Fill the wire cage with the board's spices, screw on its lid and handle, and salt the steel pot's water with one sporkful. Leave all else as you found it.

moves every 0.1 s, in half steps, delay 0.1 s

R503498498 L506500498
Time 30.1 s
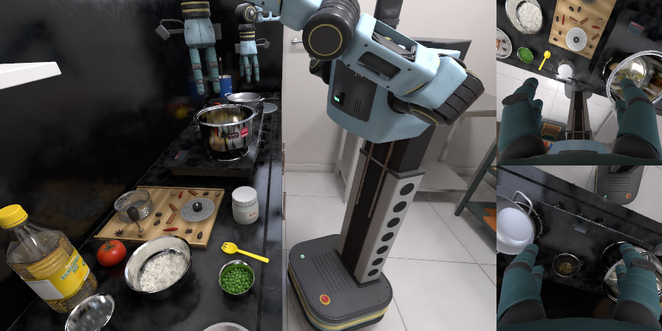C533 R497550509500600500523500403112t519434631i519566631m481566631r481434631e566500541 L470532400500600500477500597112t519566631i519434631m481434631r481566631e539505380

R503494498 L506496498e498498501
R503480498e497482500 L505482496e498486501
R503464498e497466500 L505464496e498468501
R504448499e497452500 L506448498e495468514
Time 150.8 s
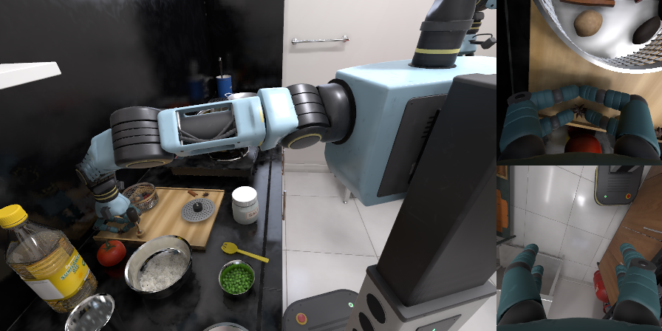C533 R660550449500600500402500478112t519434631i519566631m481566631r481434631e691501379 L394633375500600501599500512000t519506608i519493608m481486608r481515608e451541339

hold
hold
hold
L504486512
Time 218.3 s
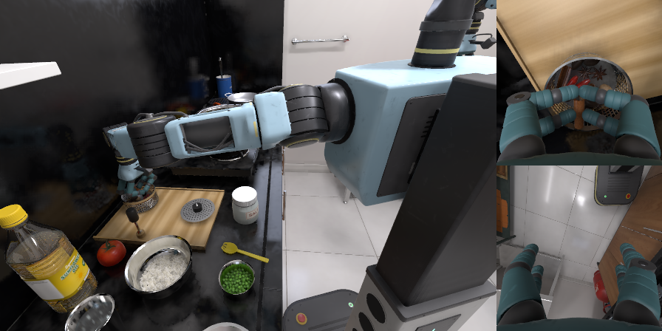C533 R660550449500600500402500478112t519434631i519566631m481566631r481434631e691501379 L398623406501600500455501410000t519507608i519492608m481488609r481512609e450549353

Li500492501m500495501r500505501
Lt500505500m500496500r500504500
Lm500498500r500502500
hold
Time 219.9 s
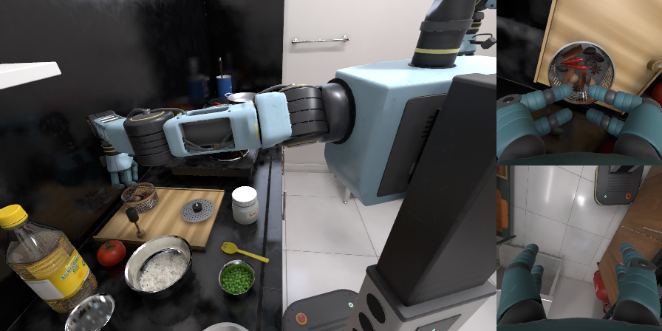C533 R660550449500600500402500478112t519434631i519566631m481566631r481434631e691501379 L393612403500600500530500405018t519517609i519483610m481483609r481517609e450546353

L500498497
hold
L502498499
hold
Lt500506507i500494507m500494507r500505507
Lt500520518i500479518m500480518r500520518
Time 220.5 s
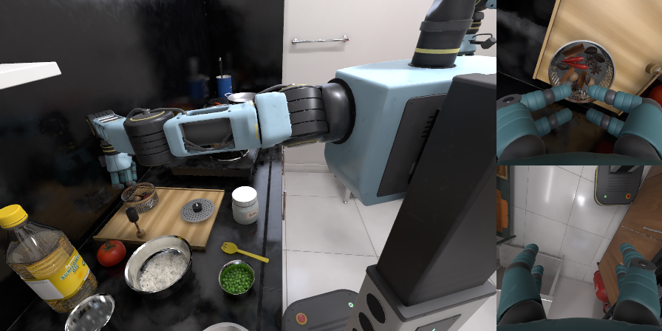C533 R660550449500600500402500478112t519434631i519566631m481566631r481434631e691501379 L393612403500600500533500406018t519517609i519483610m481483609r481517609e450546353

Lt500536522i500462522m500462522r500538522
Lt500540514i500461515m500461516r500539516
Lt500527505i500468505m500468506r500532506
Lt500514500r500518500
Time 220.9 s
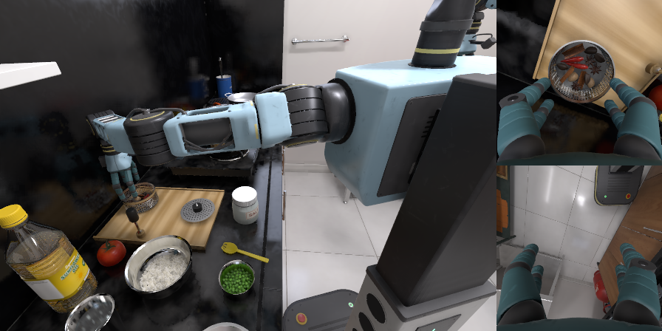C533 R660550449500600500402500478112t519434631i519566631m481566631r481434631e691501379 L393612403500600500533500406094t519557632i519446632m481446632r481553632e450546353

Lt500506499
hold
L506498498t500495500i500507501m500506500r500494500
L522498493500502500500t500488500i500513500m500512500r500488500
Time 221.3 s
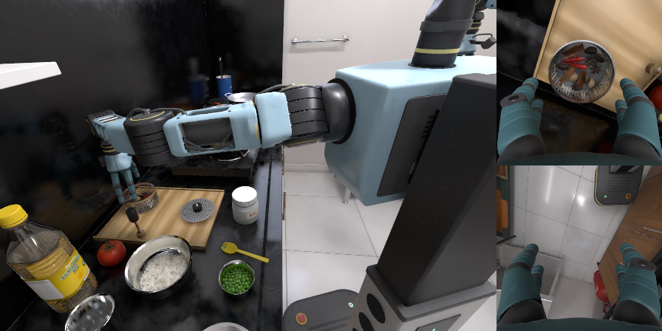C533 R660550449500600500402500478112t519434631i519566631m481566631r481434631e691501379 L393612403500600500533500406112t519566631i519434631m481434631r481566631e450546353

L545500487500504500500t500488500
L574504479500508500500t500490499i500511499m500510499r500490499
L600506473500510500500t500489500i500511500m500510500r500489500
L616510468500512497500t500489500i500512500m500511500r500489500
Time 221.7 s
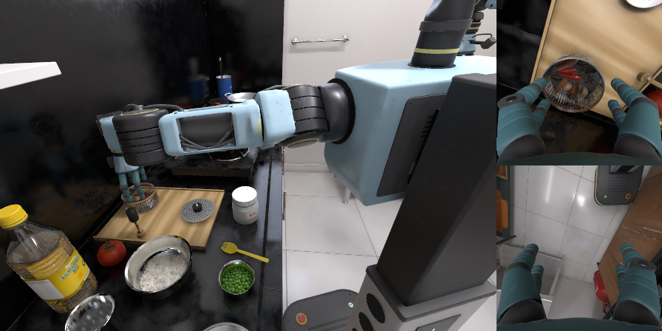C533 R660550449500600500402500478112t519434631i519566631m481566631r481434631e691500379 L402613401499600500530500405087t519551631i519448631m481447631r481553631e450542345

L618510467500510497500t500488500i500512500m500512500r500488500
L590508470t500489500i500512500m500511500r500489500e515434464
L561504482500504497500t500488500i500512500m500511500r500489500e512426499
L540502490500504497500t500495500i500506500m500511500r500489500e510424523
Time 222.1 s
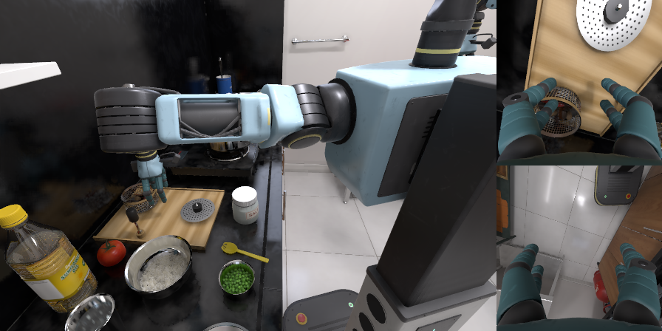C533 R660550449500600500402500478112t519434631i519566631m481566631r481434631e691500379 L420614395499600500525500403059t519537631i519462631m481460631r481540631e453531333

L535502496500506497500t500495500i500505500m500505500r500495500e510432530
L534502495i500504500m500505500r500495500e512442526
L534502492500504497500t500496499i500505499m500504499r500496499e512452523
L533502490t500499500i500502500m500503500r500497500e511458522
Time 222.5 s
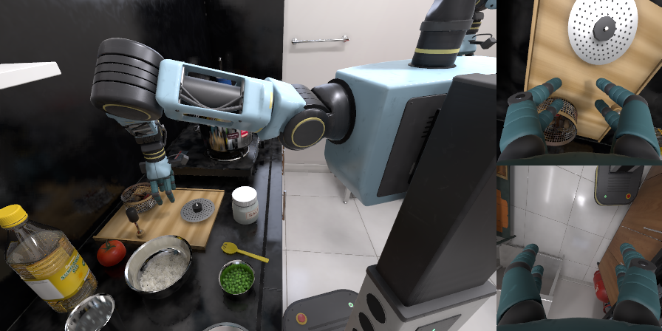C533 R660550449500600500402500478112t519434631i519566631m481566631r481434631e691501379 L427615395500600500522500402046t519531631i519468631m481468631r481532631e455518337

L543502488500504500500i500501500e516450525
L568506481500506500500e529428546
L583510478500508500500e537422560
L574516479500508500500e531440562
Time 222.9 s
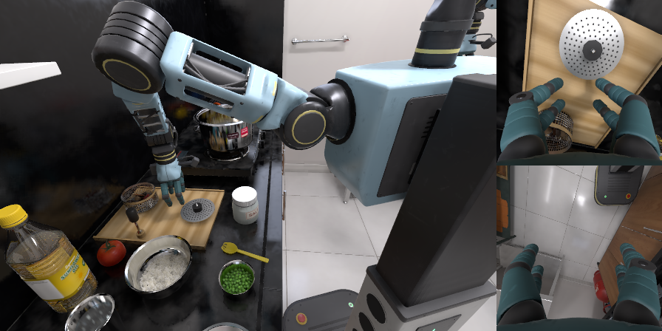C533 R660550449500600500402500478112t519434631i519566631m481566631r481434631e691501379 L436616392500600500519500402044t519530631i519470631m481470631r481530631e458508343

L551516485e520468547
L524512492e508488527
Le502498509
hold
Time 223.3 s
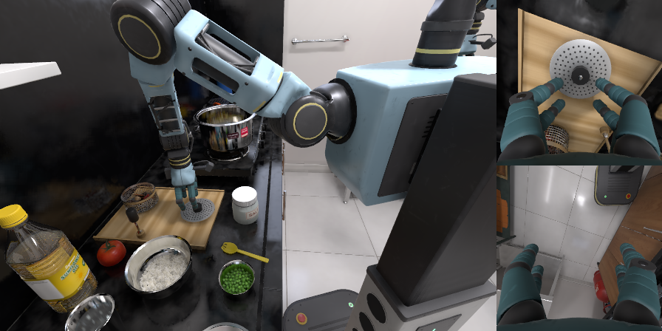C533 R660550449500600500402500478112t519434631i519566631m481566631r481434631e691501379 L445619390499600500516500401044t519530631i519470631m481470631r481530631e462500352

hold
hold
L500514497t500498499i500502499m500503499r500497499e496508511
L500528497t500492498i500511498m500512497r500488497e492516523
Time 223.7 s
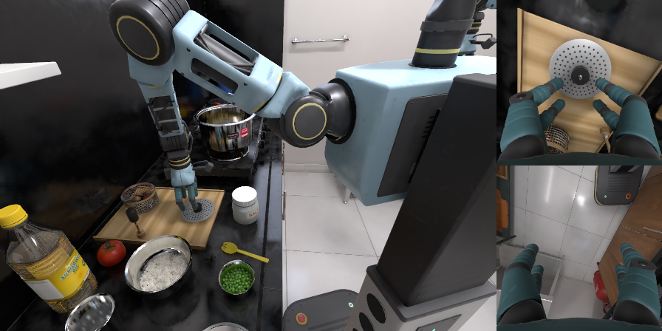C533 R660550449500600500402500478112t519434631i519566631m481566631r481434631e691501379 L445619390500600500516500401044t519530631i519470631m481470631r481530631e462500352

L500536497t500496499i500505499m500506499r500494499e489518528
L500534497t500491498i500514497m500514497r500486497e490518527
L500522497t500502501i500496501m500495501r500505501e493512518
Le498506507
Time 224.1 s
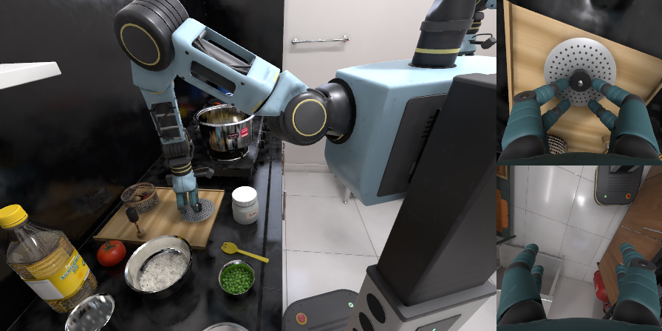C533 R660550449500600500402500478112t519434631i519566631m481566631r481434631e691501379 L444625390500600500516500401028t519523630i519479629m481481629r481519629e461503357

Lt500505502i500493502
Lt500496501i500503501m500503501r500497501
Lt500490500i500510500m500509500r500491500
Lt500493498i500510498m500510498r500490498
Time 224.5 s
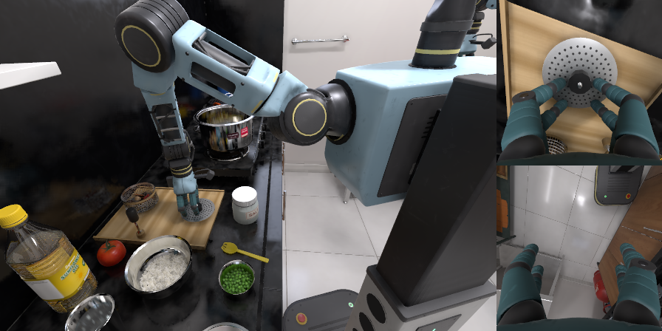C533 R660550449500600500402500478112t519434631i519566631m481566631r481434631e691501379 L445626390500600500516500401034t519525631i519475631m481475631r481524631e460503358

Lt500485494i500523491m500523491r500477491
Lt500477489i500536481m500532482r500468482
Lt500474488i500538479m500531482r500469482
L500496497t500473488i500540477m500522487r500478487
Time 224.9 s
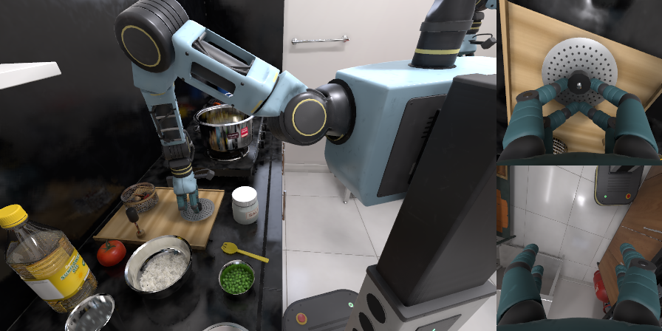C533 R660550449500600500402500478112t519434631i519566631m481566631r481434631e691501379 L445626390500600500516500401025t519520630i519479631m481495625r481505625e460503358

L500484497e507488502
L500474497e515478504
L500478500r500479486e512482503
L502488499e506492501
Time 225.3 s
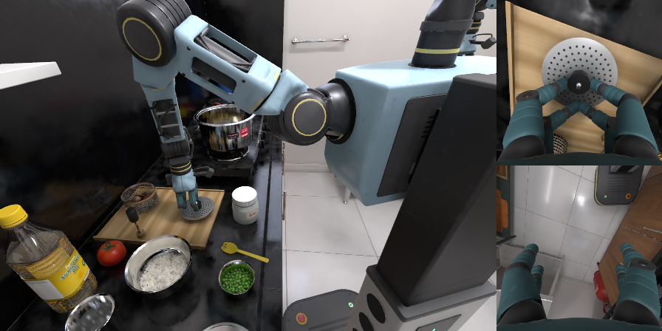C533 R660550449500600500402500478112t519434631i519566631m481566631r481434631e691501379 L444623390500600500516500401024t519520630i519479631m481495626r481505626e462501358

Le500498500
Lt500475489i500539478m500521486r500479486
hold
hold
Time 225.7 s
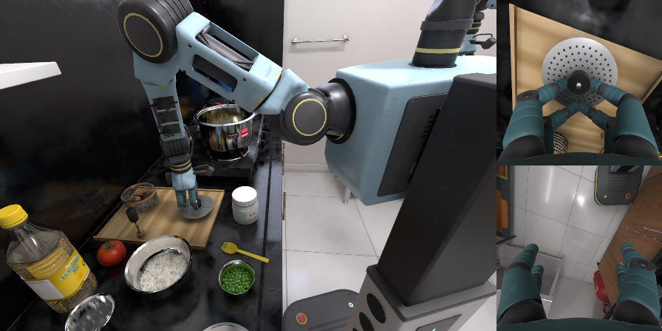C533 R660550449500600500402500478112t519434631i519566631m481566631r481434631e691500379 L445622390500600500516500401024t519520630i519479631m481495626r481505626e462500358

hold
L497474500
L487448502
L459432508500496500500
L428434514500492500500
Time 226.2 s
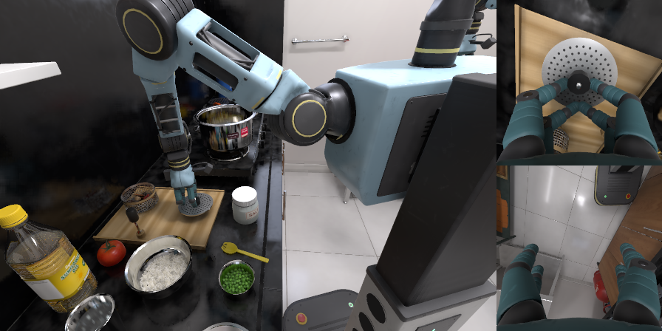C533 R660550449500600500402500478112t519434631i519566631m481566631r481434631e691500379 L444618390500600500516500401024t519520630i519479631m481495626r481505626e464498356

L400454523500488500500
L383478527500486500500
L374494529500484500500
L372500528500484500500
